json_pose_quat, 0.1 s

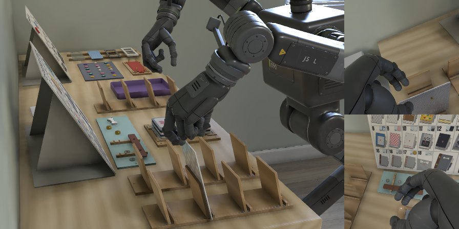R 466 29 213, -21 64 -74, 95 -5 -32, 26, tips 15 27 124, 24 67 125, 7 67 125, -10 40 66, -21 39 60. L 544 467 187, -16 -34 -93, -98 -1 17, 26, tips 15 -26 124, 24 -67 125, 6 -67 125, -10 -40 66, -22 -39 59. Base. Camera 825 1295 531, -27 -90 -33, -96 29 0
{"right": {"position": [0.466, 0.029, 0.213], "rotation": [0.336, -0.713, -0.600, -0.137], "gripper": 0.026, "thumb": [0.015, 0.027, 0.124], "index": [0.024, 0.067, 0.125], "middle": [0.007, 0.067, 0.125], "ring": [-0.010, 0.040, 0.066], "little": [-0.021, 0.039, 0.060]}, "left": {"position": [0.544, 0.467, 0.187], "rotation": [0.181, 0.710, -0.678, 0.062], "gripper": 0.026, "thumb": [0.015, -0.026, 0.124], "index": [0.024, -0.067, 0.125], "middle": [0.006, -0.067, 0.125], "ring": [-0.010, -0.040, 0.066], "little": [-0.022, -0.039, 0.059]}, "base": [0.000, 0.000, 0.000]}

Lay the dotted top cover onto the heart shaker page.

{"right": {"thumb": [0.015, 0.026, 0.124], "index": [0.023, 0.067, 0.125], "ring": [-0.010, 0.041, 0.066]}, "left": {"position": [0.543, 0.464, 0.180], "gripper": 0.021, "thumb": [0.015, -0.030, 0.124], "index": [0.024, -0.064, 0.125], "middle": [0.006, -0.065, 0.125]}}
